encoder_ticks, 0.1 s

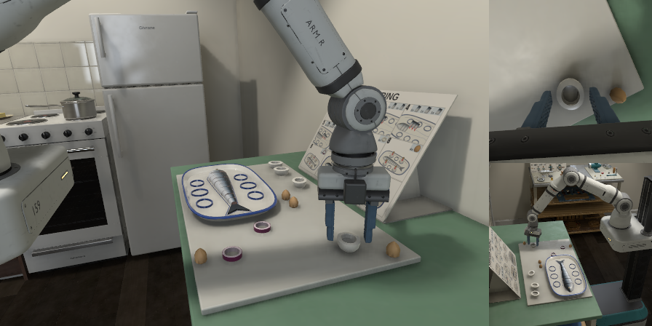R joints 10 57 87 0 35 -72, 658 -104 43, 1 0 -100, 88 -48 1, 53. Torso joints 590. Camera 350 -506 327, 27 92 -29, 95 -29 -4
2161,2700,3037,2051,2448,1233,53,590

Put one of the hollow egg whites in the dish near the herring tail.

2161,2709,3034,2052,2441,1235,38,590
